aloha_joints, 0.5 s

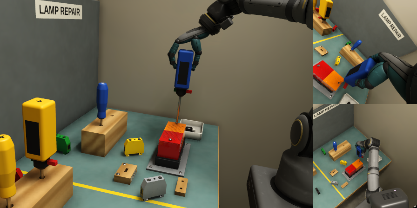R joints -94 28 -136 106 46 68 -48, 411 -86 260, 0 1 -100, 100 1 0, 36, tips 12 14 104, 19 62 105, 5 63 105. Torso joints 478. Base. Camera 326 652 385, 19 -93 -32, -97 -23 9
[-1.647, 0.480, -2.369, 1.853, 0.804, 1.193, -0.843, 0.45, 0.012, 0.014, 0.104, 0.019, 0.062, 0.105, 0.005, 0.063, 0.105, 0.478, 0.000, 0.000, 0.000]

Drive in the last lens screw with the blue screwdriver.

[-1.650, 0.482, -2.365, 1.875, 0.808, 1.180, -0.852, 0.26, 0.014, 0.039, 0.098, 0.019, 0.051, 0.103, 0.005, 0.051, 0.101, 0.477, 0.000, 0.000, 0.000]
